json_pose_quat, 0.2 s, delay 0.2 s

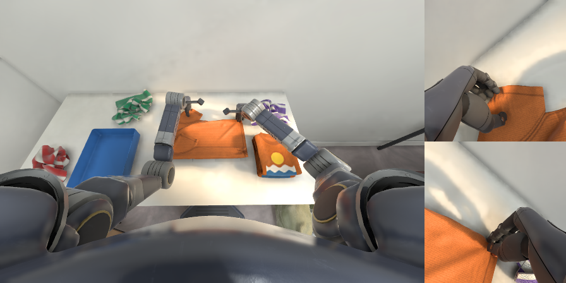R 579 -146 21, 0 0 -100, 100 1 0, 0, tips 15 41 125, 22 53 126, 4 50 126, -13 47 122, -28 49 109. L 637 136 16, 0 0 -100, -100 -1 0, 36, tips 14 -21 124, 21 -72 125, 4 -72 125, -13 -73 121, -27 -75 109. Base. Head 0 62. Camera 98 -1 661, 47 0 -88, 0 -100 0
{"right": {"position": [0.579, -0.146, 0.021], "rotation": [0.001, 0.704, 0.710, 0.001], "gripper": 0.000, "thumb": [0.015, 0.041, 0.125], "index": [0.022, 0.053, 0.126], "middle": [0.004, 0.050, 0.126], "ring": [-0.013, 0.047, 0.122], "little": [-0.028, 0.049, 0.109]}, "left": {"position": [0.637, 0.136, 0.016], "rotation": [0.001, -0.710, 0.704, -0.001], "gripper": 0.036, "thumb": [0.014, -0.021, 0.124], "index": [0.021, -0.072, 0.125], "middle": [0.004, -0.072, 0.125], "ring": [-0.013, -0.073, 0.121], "little": [-0.027, -0.075, 0.109]}, "base": [0.000, 0.000, 0.000], "head": [-0.001, 1.081]}

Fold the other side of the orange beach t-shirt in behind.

{"right": {"thumb": [0.021, 0.079, 0.103], "index": [0.019, 0.028, 0.114], "middle": [0.005, 0.039, 0.119], "little": [-0.028, 0.050, 0.109]}, "left": {"position": [0.636, 0.137, 0.014], "rotation": [0.000, -0.710, 0.704, 0.000], "gripper": 0.027, "thumb": [0.015, -0.027, 0.125], "index": [0.021, -0.068, 0.125], "middle": [0.004, -0.067, 0.125], "ring": [-0.013, -0.068, 0.121], "little": [-0.027, -0.071, 0.109]}}
